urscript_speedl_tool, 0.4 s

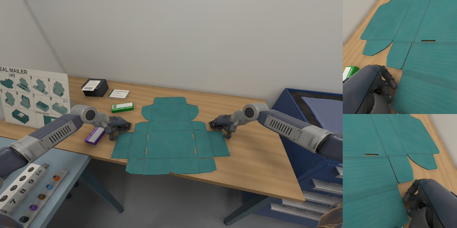R 245 587 449, 7 100 -7, -66 10 75, 30, tips 16 16 107, 16 79 108, 6 44 75, -10 40 66, -21 39 60. L -254 587 439, -6 100 -7, -62 -10 -78, 29, tips 16 -16 107, 16 -78 108, 6 -44 75, -10 -40 66, -22 -39 60. Base. Camera 586, 0 70 71, 100 0 0

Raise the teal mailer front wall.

speedl(in_tool([-0.004, -0.003, -0.071, 0.00, 0.01, 0.02]), a=5) # right
rq_move(177) # right
set_thumb([0.000, 0.000, 0.000]) # right
set_index([0.000, 0.000, 0.000]) # right
set_middle([0.000, 0.000, 0.000]) # right
set_ring([0.000, 0.000, 0.000]) # right
set_little([0.000, 0.000, 0.000]) # right
speedl(in_tool([-0.007, 0.000, -0.070, 0.00, 0.00, 0.00]), a=5) # left
rq_move(177) # left
set_thumb([0.000, 0.000, 0.000]) # left
set_index([0.000, 0.000, 0.000]) # left
set_middle([0.000, 0.000, 0.000]) # left
set_ring([0.000, 0.000, 0.000]) # left
set_little([0.000, 0.000, 0.000]) # left
set_base([0.000, 0.000, 0.000])
